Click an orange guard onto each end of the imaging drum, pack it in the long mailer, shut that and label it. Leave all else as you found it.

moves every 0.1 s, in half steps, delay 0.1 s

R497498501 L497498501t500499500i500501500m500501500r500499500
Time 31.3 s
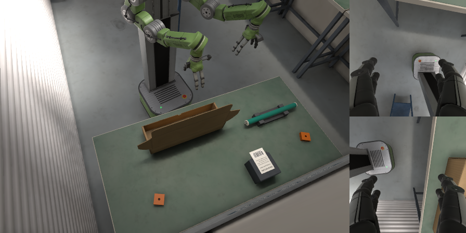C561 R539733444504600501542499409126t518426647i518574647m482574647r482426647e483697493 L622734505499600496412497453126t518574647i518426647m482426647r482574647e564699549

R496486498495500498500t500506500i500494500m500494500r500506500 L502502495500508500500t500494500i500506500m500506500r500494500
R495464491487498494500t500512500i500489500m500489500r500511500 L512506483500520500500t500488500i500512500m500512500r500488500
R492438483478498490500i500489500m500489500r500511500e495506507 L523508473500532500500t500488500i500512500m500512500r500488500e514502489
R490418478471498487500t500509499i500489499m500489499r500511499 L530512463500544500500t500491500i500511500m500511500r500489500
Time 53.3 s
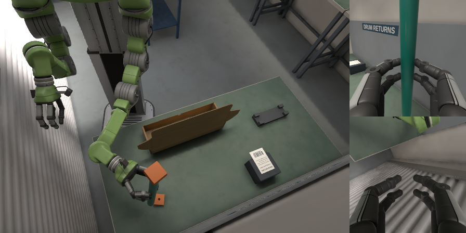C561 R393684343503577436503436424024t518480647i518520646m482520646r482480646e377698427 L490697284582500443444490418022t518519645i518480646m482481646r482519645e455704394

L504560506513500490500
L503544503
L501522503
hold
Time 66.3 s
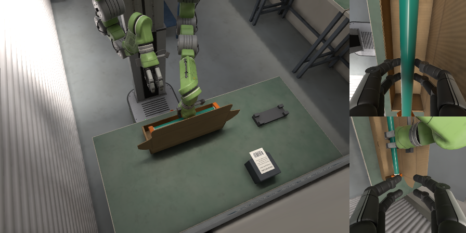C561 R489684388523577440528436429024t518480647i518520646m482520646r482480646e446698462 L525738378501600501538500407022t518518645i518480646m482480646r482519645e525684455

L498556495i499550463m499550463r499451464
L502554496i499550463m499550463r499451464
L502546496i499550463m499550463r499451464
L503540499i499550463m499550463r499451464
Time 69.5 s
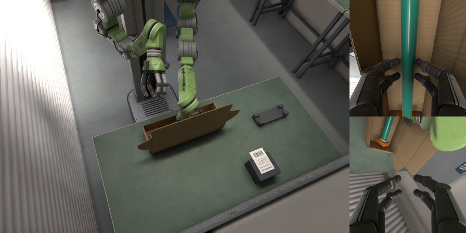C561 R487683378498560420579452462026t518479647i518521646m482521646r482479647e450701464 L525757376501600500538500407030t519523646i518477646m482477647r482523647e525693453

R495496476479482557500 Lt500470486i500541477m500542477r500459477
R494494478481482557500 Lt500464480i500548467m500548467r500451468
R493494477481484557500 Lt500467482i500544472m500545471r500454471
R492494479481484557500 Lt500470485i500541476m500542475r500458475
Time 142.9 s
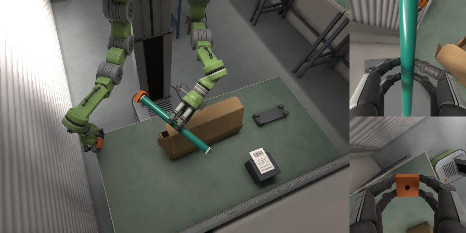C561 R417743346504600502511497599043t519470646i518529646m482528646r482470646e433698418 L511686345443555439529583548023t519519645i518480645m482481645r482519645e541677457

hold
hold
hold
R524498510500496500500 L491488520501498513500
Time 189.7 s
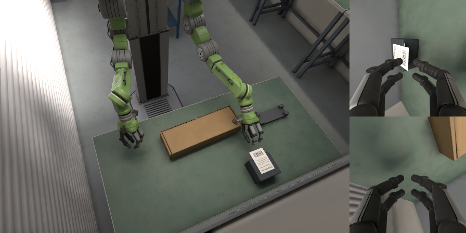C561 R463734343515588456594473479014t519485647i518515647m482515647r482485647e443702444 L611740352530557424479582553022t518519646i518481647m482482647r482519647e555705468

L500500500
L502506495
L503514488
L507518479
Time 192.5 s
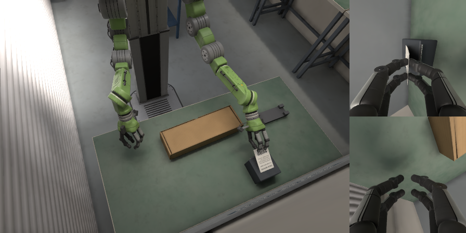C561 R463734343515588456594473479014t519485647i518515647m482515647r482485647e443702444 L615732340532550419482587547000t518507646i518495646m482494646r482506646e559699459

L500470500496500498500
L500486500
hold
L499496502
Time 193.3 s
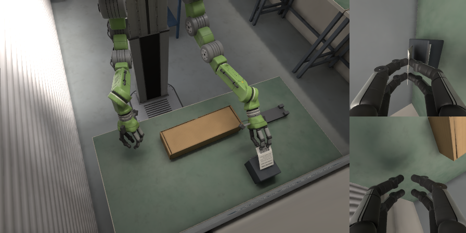C561 R463734343515588456594473479014t519485647i518515647m482515647r482485647e443702444 L615728340532549419482587545000t518507646i518495646m482494646r482506646e559698459

R546494514508482491500 L493448512492504499500
R567492521513472486500 L470442528491520500500
R582490527518466484500 L448454545491540500500
R592488530519462482500 L434472550493554501500
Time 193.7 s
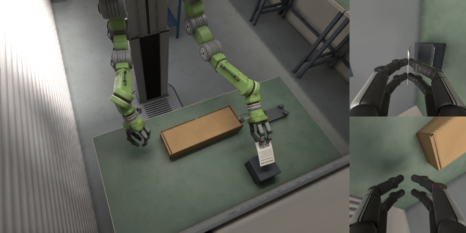C561 R477733348531590469594466493014t519485647i518515647m482515647r482485647e445698441 L609718345520544412489590542000t518507646i518495646m482494646r482506646e558702466

R593488528519462482500 L428492549495560502500
R593490526520462480500 L424500548495564502500
R593492526520462480500 L423504545495564502500
R593490526520462480500 L423504545495564502500
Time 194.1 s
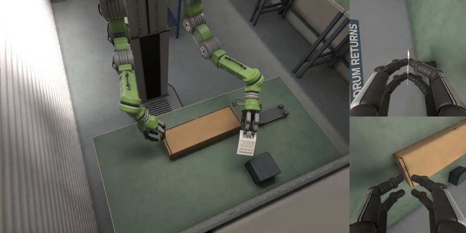C561 R498731354548588493587453514014t519485647i518515647m482515647r482485647e450692432 L592717355480541411507591540000t518507646i518495646m482494646r482506646e560705472

R591490527518464479500 L424502548495564502500
R583490526517466481500 L424502548495564502500
R573492523515470485500 L423502547497564503500
R558492517512476488500 L423504545497564503500
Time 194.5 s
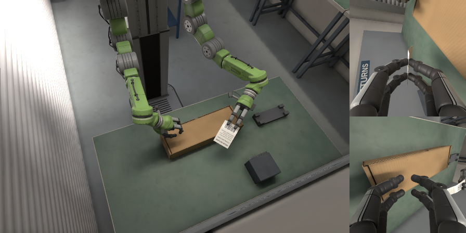C561 R515729360557581515577441526014t519485647i518515647m482515647r482485647e455687425 L577718363446538425521593531000t518507646i518495646m482494646r482506646e562704472

R544494515508482491500 L424504543497564503500
R522496510 L428510540497558503500
R505498504501498498500 L436518535497550503500
L458532525499532502500
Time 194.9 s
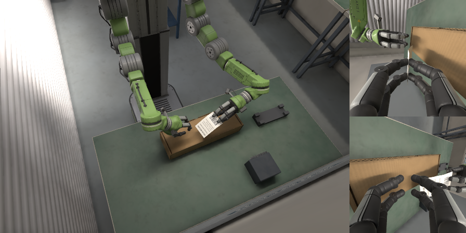C561 R523728362558577526571436531014t519485647i518515647m482515647r482485647e460683419 L561720372419535453530594517000t518507646i518495646m482494646r482506646e565698466

L482538512500516500500
L493528506
hold
hold
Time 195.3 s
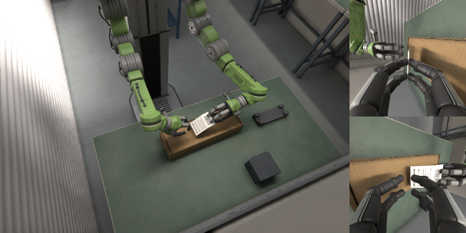C561 R523728362559577526570436531014t519485647i518515647m482515647r482485647e460683419 L557726374414534462531594513000t518507646i518495646m482494646r482506646e566697462

hold
hold
hold
L497498501
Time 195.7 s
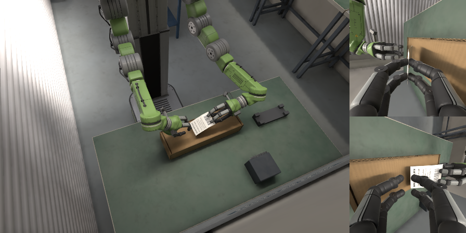C561 R523728362559577526570436531014t519485647i518515647m482515647r482485647e460683419 L557726375414534462531594514000t518507646i518495646m482494646r482506646e566697462

hold
hold
R497500503
hold
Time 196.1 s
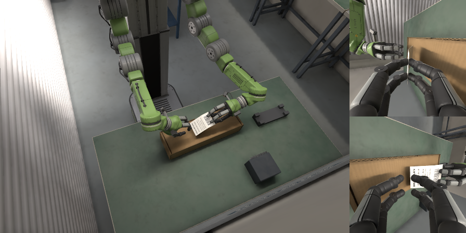C561 R523728362559577526570436531014t519485647i518515647m482515647r482485647e460683419 L556726374414534462531594514000t518507646i518495646m482494646r482506646e566697462

hold
R514502508 L497512501501500498500t500495498i500508497m500511495r500490496
R533506515 L496524500502500496500t500496498i500506497m500509496r500492497
R546512520 L497528501504500491500t500497499i500505498m500507497r500494497
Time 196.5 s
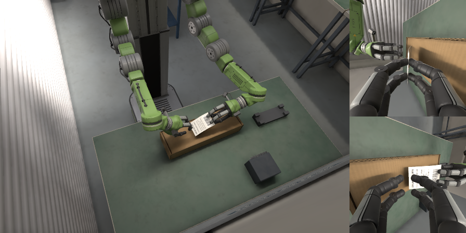C561 R525729363559577526570436531014t519485647i518515647m482515647r482485647e460684419 L556728374414535462532594514000t518507646i518495646m482494647r482506646e566697461

R553518523 L501526503505500483500t500498499i500504498m500506497r500495498
R554524526 L503524503510498478500i500503499
R550530526 L504522506512498473500t500498499m500505498r500496498
R540534522 L506518507511500470500i500502499
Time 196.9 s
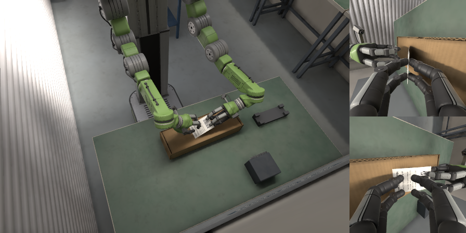C561 R537734368558577526571436531014t519485647i518515647m482515647r482485647e465686421 L557735374420548464544588520000t518508646i518495646m482494647r482506646e565698461

R532538516 L505514504511500470500t500498499m500505498
R521536512 L503510503511500474500r500496499
R512532507 L501506503509500480500m500504498
R508518506 Lt500499499
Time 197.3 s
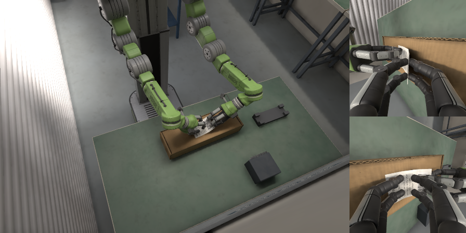C561 R543742371558577526570436531014t519485647i518515647m482515647r482486646e468689422 L559738375431566469560575527000t518508646i518494646m482494647r482507646e562698461

R509510508 L498498504502500496500i500502500m500503499r500497499
R513510510r500497501 L503502503t500499500i500501500m500501500r500499500
R515512511r500496501 L505504502502500496500t500499500i500499500m500499500r500501500
Rt500497501r500495502 L505504502502500495500t500501500i500498500r500502500
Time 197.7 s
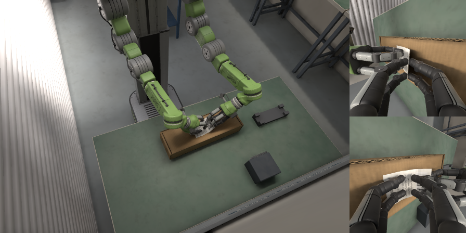C561 R545742371559577525571436531012t519487646i518515647m482515647r482488646e470690423 L559739375434569470563573528000t518508646i518494647m482493647r482507647e561698461

R503514508r500494502 L503502503502500495500t500502500i500498500m500498500r500503500
L505500504502500495500t500503500i500497500m500497500r500503500
Rt500495502r500493502 L505502504503502493500t500506500i500493500m500493500r500507500
Rr500492502 L505502504503500493500t500513500i500488500m500488500r500513500
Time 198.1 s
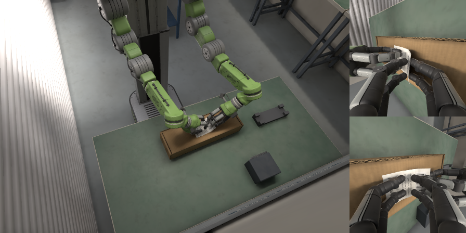C561 R546743371559577525571437531012t519488645i518515647m482515647r482489646e470690423 L560739376437572471566569529003t518510647i518492647m482491647r482510647e561698461

Rt500494502r500491502 L505500504502500495500t500515500i500489500m500489500r500515500
R501514507 L508498506502500495500t501513499i500492500r500513499
Rt500493503r500489503 L513496506503500493500t501509499r500509499
Rt499492503 L513496506503500493500r500506499
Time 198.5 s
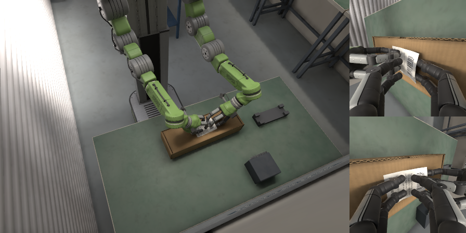C561 R547743372559577525570436531011t519488645i518515647m482515647r482490645e470690423 L560740376440575473569566530028t518524646i518480647m482480647r482523647e560697460

Rr500486504 L516496507502500495500t500499500i500504499m500505499r500498499
Rt500491503r500486504 L519494511502500495500t500496501i500505499r500496500
Rt500491503r500485504 L524494510502498495500t500495500r500497500
R496514505502500501500t500490503r500484504 L528492510502498496500m500502499
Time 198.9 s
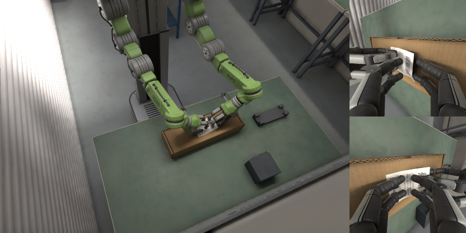C561 R547742372559577525570436532012t518487646i518515647m482515647r482488646e470690423 L563740378443578475572562531024t519523646i518483646m482484646r482518646e561696460

L529490513t500498501i500496501m500495501r500503501
Rt500490503r500484503 L530488511t500498501m500495501r500505501
L528486510
Rt501490503r500484504
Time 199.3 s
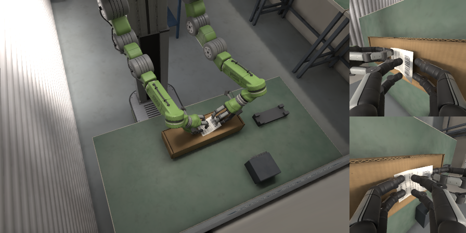C561 R547742372559577525570436532013t518487646i518515647m482515647r482487646e470690423 L568739380444579475572562532025t519521647i518481647m482480647r482520647e563695461

Rr500484504 L505496502r500501500
R494516504t501490503r500484504 Li500499500r500499500
Rr500483504
Rt501489503
hold
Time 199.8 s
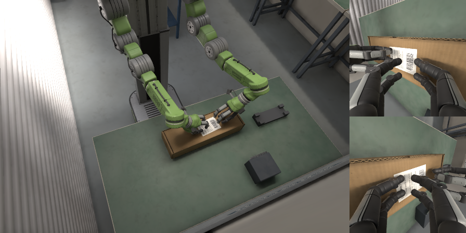C561 R547742372559577525570436532013t518486646i518515647m482515647r482487646e470690423 L570737380444579475572562532026t519521647i518479647m482479647r482521647e564694461

L498500499
Rr500482504
L496500498
hold
Rr500482504 L498500499
hold
R499516508r500481504 L507494503
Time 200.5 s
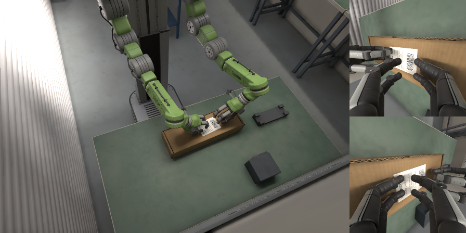C561 R547742372560576525570436532014t518485646i518515647m482515647r482486646e470690423 L570738380444579475572562532026t519521647i518479647m482479647r482521647e564694461

R513516515504498502500t501489503 L522484510
R527516518 L540474518
R533516523502498501500r500484504 L555466524498500504500
R537518525t500501500i500496499m500496499r500499501 L563462526
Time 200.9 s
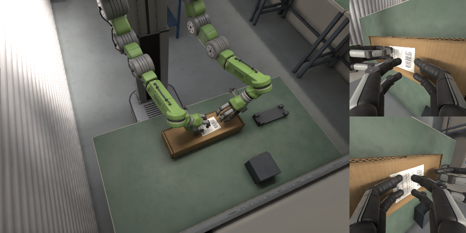C561 R549741373559576525570436532017t519482647i518515647m482515647r482482647e472689423 L574735382444579475572561532026t519521647i518479647m482479647r482521647e566692461

R539518526504498502500t499504499r500504499 L561462525498500504500
R539516526504496502500i500497499m500497499r500504499 L549468522498500504500
R542510525503494499500t500502499r500501499 L534474517
R541508527503494499500 L517482510
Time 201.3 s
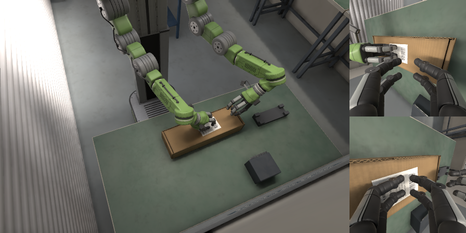C561 R559742377558577526570436533009t518487646i518512646m482512646r482488645e478688423 L588726388441576473570564531026t519521647i518479647m482479647r482521647e574685463

R540506529503494499500r500498501
R534506522t500500501
R527506514
R519506502
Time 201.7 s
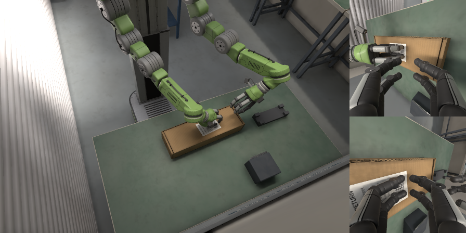C561 R567743381557577528568436535008t519488645i518511646m482511646r482490644e483686423 L589725388441577473570564531026t519521647i518479647m482479647r482521647e575684463

R513506490
R499504482i500501500m500501500
R481504479
R464504478r500495502 L497498501
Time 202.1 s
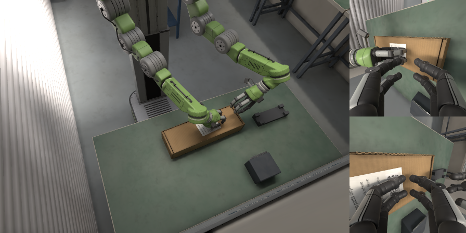C561 R570743380557577529568436535007t519489645i518512646m482512646r482492644e485683420 L589725389441577473570564531026t519521647i518479647m482479647r482521647e575684463

R451504478i500501500m500501500
R442504477
R440504478t500497501
R443504479
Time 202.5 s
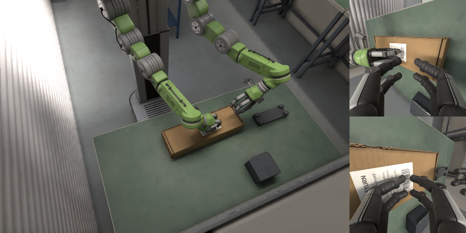C561 R562743374558577529568436535008t519489645i518513646m482513646r482492644e480684418 L589725389441577474570564531026t519521647i518479647m482479647r482521647e575684463

R448504479r500494502
R455504482
R465504489
R476504496
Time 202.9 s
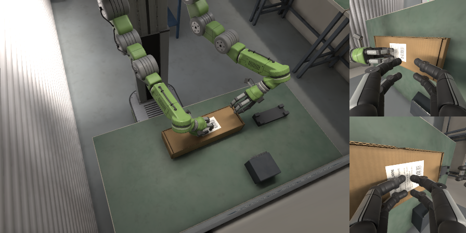C561 R552743369558577529568436535008t519489645i518513646m482513646r482492644e475684417 L589725389441577474570564531026t519521647i518479647m482479647r482521647e575684463

hold
Rt500496502i500502501m500502501r500493503
Rt500495502r500492503
Rt500494502r500490503
R492506503r500490503
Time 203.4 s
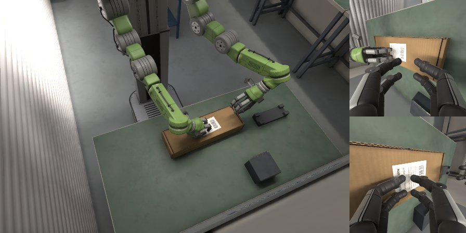C561 R550743368558577529568436535010t519488646i518514646m482514646r482490645e474685416 L589725389441577474570564531026t519521647i518479647m482479647r482521647e575684463

R492506503t500494502r500490503
Rt500493502r500489503 L497498503
Rr500489503
Rt500493502r500488503
Rt500493502r500488503
Rt499492502r500487503
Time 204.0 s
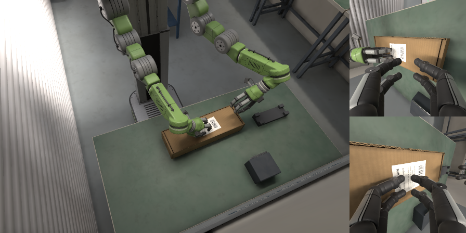C561 R550742368558576529568436535012t519487646i518514647m482514647r482488646e474685416 L589725389441577473570564531026t519521647i518479647m482479647r482521647e575684463

R490506502 Lt500502500i500498500m500498500r500502500
R488496501r500487503 Lt500508500i500493500m500492500r500507500
R484480497t500490502i500503500m500503500r500484502 Lt500513500i500487500m500487500r500513500
R475458493t500485501i500509500m500509500r500480501 Lt500513500i500487500m500487500r500513500
R466436487t501487499i500514500m500514500r500481499
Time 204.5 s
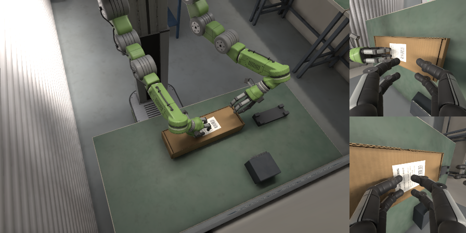C561 R549740368557577529568436535020t518480648i518515647m482515647r482479648e474684416 L589725389441577474570564531038t519528647i518473647m482473647r482526647e575684463

R450426480t501492499i500514500m500514500r500493499e479480488
R437426474t501498499r500501499e474478480
R426432470e473472473
R423438466t500501500e472470470
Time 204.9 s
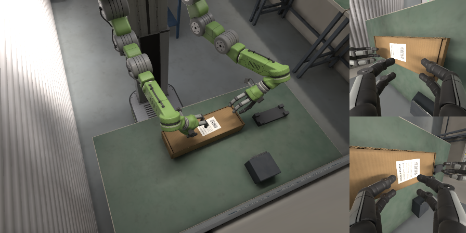C561 R539726363558577529568436535046t519468647i518529647m482529647r482465647e469680415 L589725389441577474570564531055t519536647i518465647m482465647r482535647e575684463

R434454471e476478474
R452466479e484482478
R475480491
R491492500
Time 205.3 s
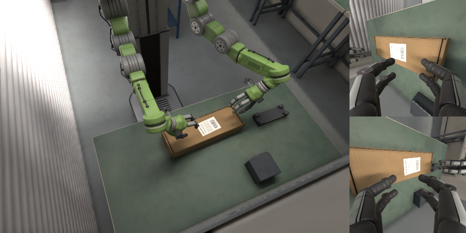C561 R526716356558577529568436535046t519469647i518531647m482531647r482468647e463676411 L589725389441577474570564531055t519536647i518465647m482465647r482535647e575684463

hold
hold
hold
hold
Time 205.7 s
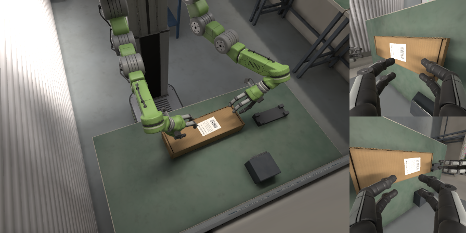C561 R525715356557577529568436535046t519469647i518531647m482531647r482468647e463675410 L589725389441577474570564531055t519536647i518465647m482465647r482535647e575684463

hold
hold
hold
hold
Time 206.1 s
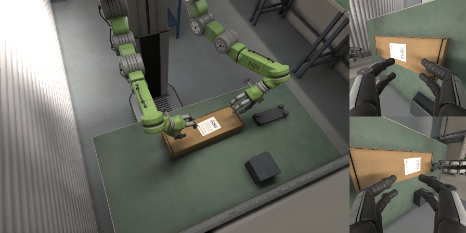C561 R525715356557577529568436535046t519469647i518531647m482531647r482468647e463675410 L589725389441577474570564531055t519536647i518465647m482465647r482535647e575684463

hold
hold
hold
hold
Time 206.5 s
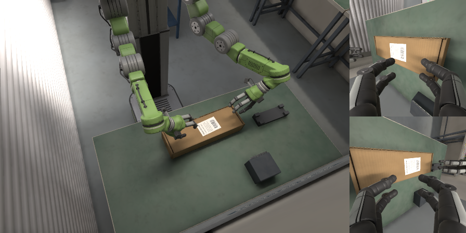C561 R525715356557577529568436535046t519469647i518531647m482531647r482468647e463675410 L589725389441577474570564531055t519536647i518465647m482465647r482535647e575684463

done
